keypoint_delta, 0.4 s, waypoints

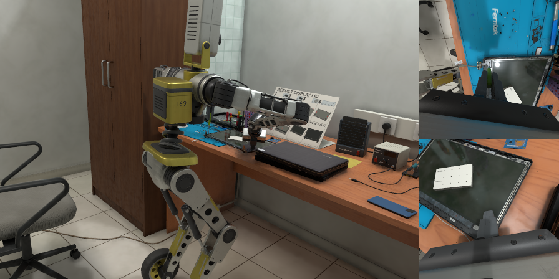R 244 548 1725, 7 78 63, 99 2 -13, 0. L 19 452 1920, -2 100 1, 88 1 47, 10. Base. Camera 1320, 1 29 96, 100 -4 0

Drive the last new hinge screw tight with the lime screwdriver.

R500502501500500498500500498 L500503501492500476510500523 B500500500
